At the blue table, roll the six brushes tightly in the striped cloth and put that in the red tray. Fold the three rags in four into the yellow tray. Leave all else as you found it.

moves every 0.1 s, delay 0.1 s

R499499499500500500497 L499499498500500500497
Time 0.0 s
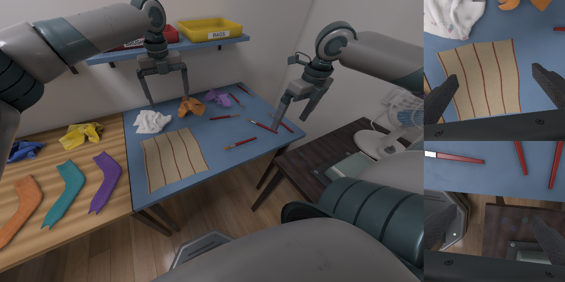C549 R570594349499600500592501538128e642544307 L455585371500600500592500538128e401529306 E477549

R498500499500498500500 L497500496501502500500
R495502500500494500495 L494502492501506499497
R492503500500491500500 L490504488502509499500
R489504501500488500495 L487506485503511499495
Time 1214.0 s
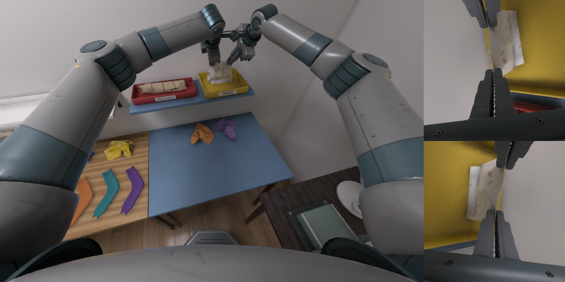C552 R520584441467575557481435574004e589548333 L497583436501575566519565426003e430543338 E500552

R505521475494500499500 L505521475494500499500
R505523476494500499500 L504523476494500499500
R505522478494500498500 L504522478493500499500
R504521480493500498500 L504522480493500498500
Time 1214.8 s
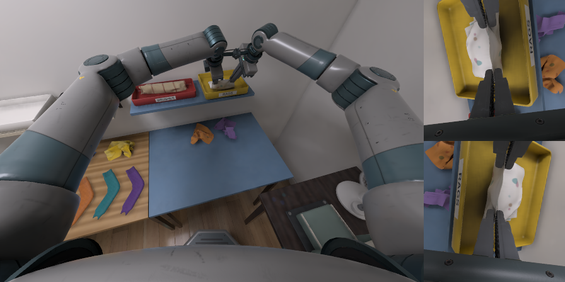C552 R524600427470584546479447582004e597555330 L501600421504584555521553418003e427551338 E500552

R501511492497500499500 L501510492497500499500
R500508493498500499500 L501508493497500499500
R500504495498500499500
hold
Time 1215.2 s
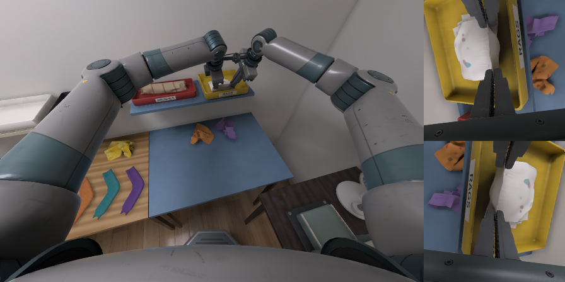C552 R525605425471586542479451585004e597556330 L502604419505586551521549415003e427553338 E500552

hold
R499499499
hold
L499500499
R499502500502500500500 L499502500502500500500
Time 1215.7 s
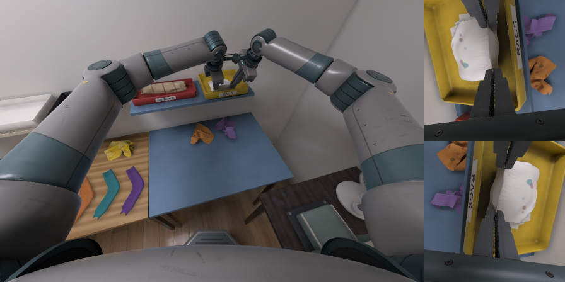C552 R525605424471586541478452585004e597556330 L502605419505586550521548415003e427553338 E500552

R499505501 L498505501
R498507502503500501500 L498506502503500501500
R498505503503500501510 L497505504503500501510
R497502505502500501508 L498502505502500501508
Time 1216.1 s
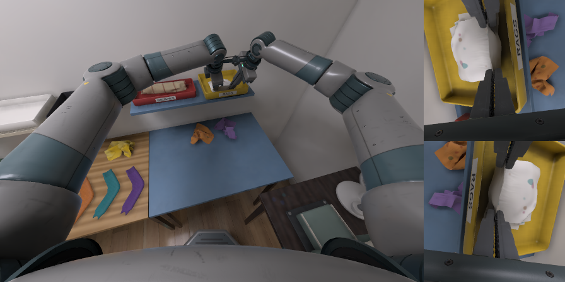C552 R525607425471585543479450584004e597558330 L501607419505585552521550416003e426554338 E500552

R497499505501500500518 L497499506501500500518
R497497505 L497497505
R498495504 L497495504
R499491500 L499491500
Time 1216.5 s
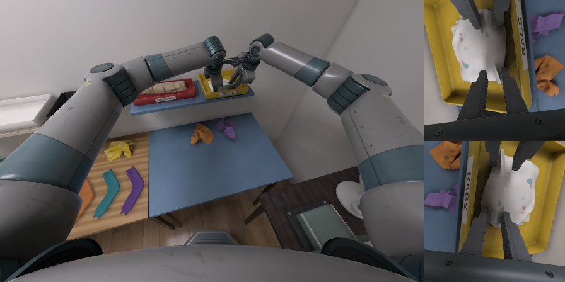C552 R524608427470584545479449583024e596559331 L501607422504585553521551417024e427555338 E500552

R500488496499500500500 L501487495
R502483491 L502483491499500500500
R503479488498500499507e500495500 L502479488498500500507e502487500
R503470486497500499500e500481500 L502472486496500499500e504482499
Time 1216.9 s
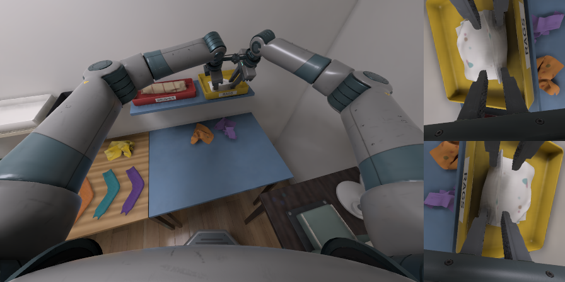C552 R524604427470585544479449584024e596557331 L501604421504585553521551417024e427553338 E500552

R502464485496500499508 L503464485496500499505
R502460486495500498500 L502460485495500498500
R501463487495500498500 L502463486495500498500
R501475491496500499500 L501475491496500499500
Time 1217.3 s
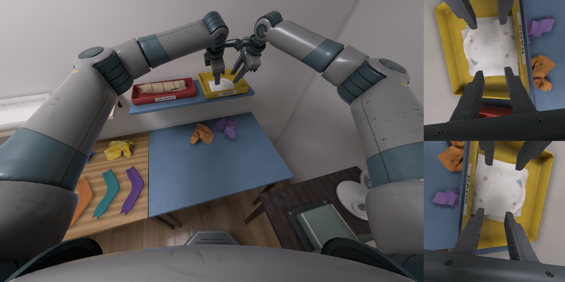C552 R525592422472587540478453586036e597548330 L502591417505587549521547414036e427545338 E500552

R500487495
hold
L499499499
hold
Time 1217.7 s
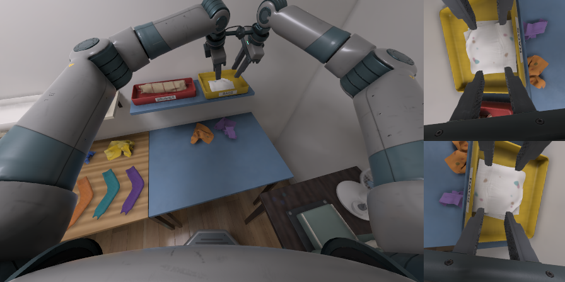C552 R526585421472589537478456587036e596544331 L503585415506589546522544413036e428541338 E500552

hold
hold
R499499499
R499499500 L498499499
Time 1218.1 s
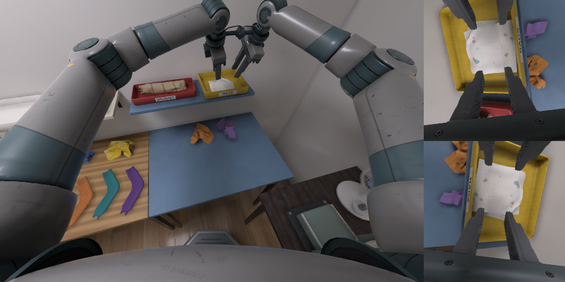C552 R526585420472589537478456587036e596544331 L503585415506589546522544413036e428541338 E500552

hold
hold
hold
hold
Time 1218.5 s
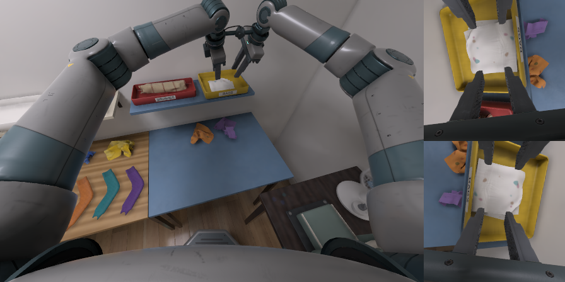C552 R526586421472589537478457587036e596544331 L502585415506589546522544413036e428541338 E500552

R503500485498500500500 L498499484498500499500
R508501471496500500503 L497501469496500498500
R513502457494500500500 L496502454493500498500
R514502450492499500500e528501487 L496503448492500497497e480503498
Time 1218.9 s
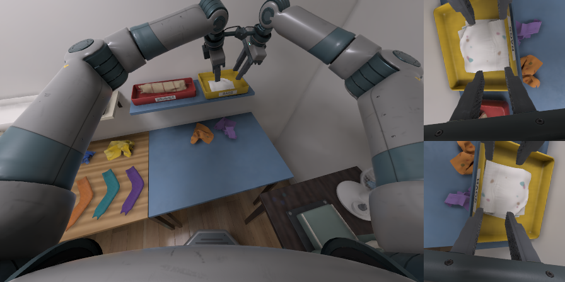C552 R527586415472590535478459589039e599545329 L502586408507590543522541411036e425542337 E500552

R515503449491499501500e526501487 L495504447492500497500
R514505452491499501500e523503488 L494506451493500497500
R512508458490499502500e521507488 L494512459494500497500
R510509463490499503504 L494517466495500497500
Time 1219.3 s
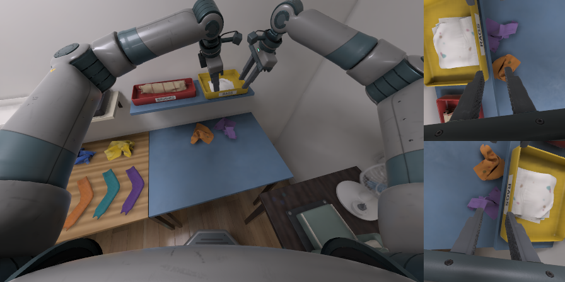C552 R533588398471592526478468592039e610546324 L500588391511593536524533409033e417544337 E500552

R509512466490499504500 L494527470496499497500
R508514468491498505500 L494535472496498497500
R507515469491498506500 L494541475497498497500
R506515472491498506500 L495545478498498497497
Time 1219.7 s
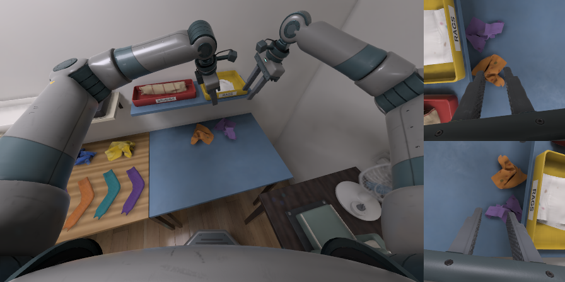C552 R536594386466593514478477595043e618551319 L498600381513594532527527408033e410551336 E500552

R505516475491498506500 L495547483498498496500
R503517479491498507500 L495547487498497496500
R502517482492498507500 L494545492
R502516484493499507503 L494543496499498497500
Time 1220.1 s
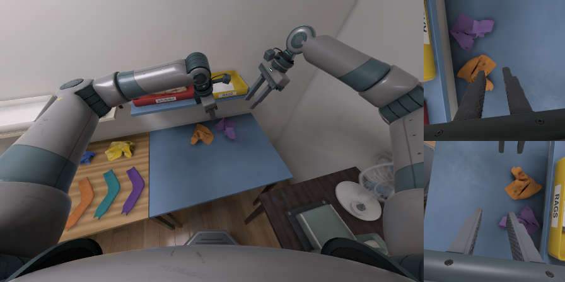C552 R538601378458591504477486596043e623557315 L497617375517594530530524408030e405563334 E500552

R501516486493499506500 L495542499500498497500
R501517486493499506500 L495543500500498496500
R500517488493499506500 L495543500500498497500
R500518489494499507500 L495544501499499497497
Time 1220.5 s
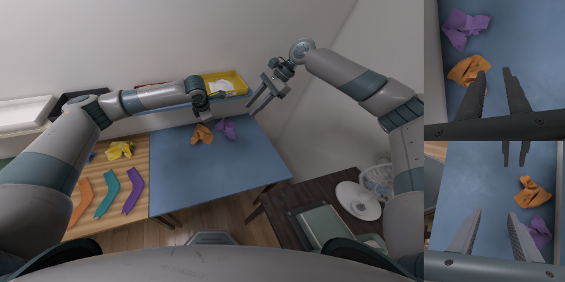C552 R539607373451587495476492597046e626562313 L495633375519593530534522408030e401574331 E500552

R500518490494499507500e503515496 L496543503500499497500e495526492
R500518490494499507500 L496544504500498497500e496525492
R499518490495499507500 L496543504500498497500
R499517491495499508500 L496542505500498497500
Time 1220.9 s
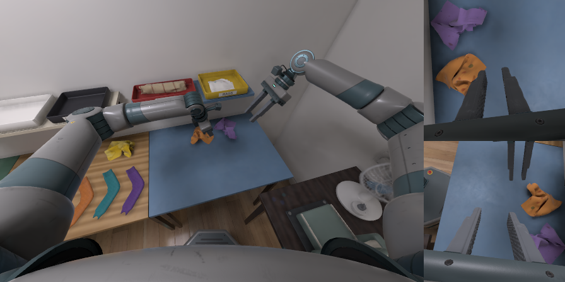C552 R539613370443582488476498597046e627567310 L494648376522593529536520409027e399583327 E500552

R499517492496499508500 L496541505500498496500
R499517492496499508500 L497541507
R498518491497499508500 L497540511501498497500
R497518492497499509500 L498541516501499497500
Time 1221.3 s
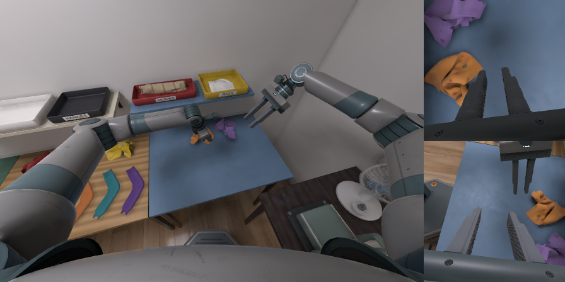C552 R539619367436575483475500597046e629573308 L493664379525592530539518410027e399592324 E500552

R495519491497499510500 L497542523501498496500
R494519491497499510500 L497542530502498496500
R494519492497499510500 L496540533502498497500
R494517492497498509500 L496537533501498497500e524513501
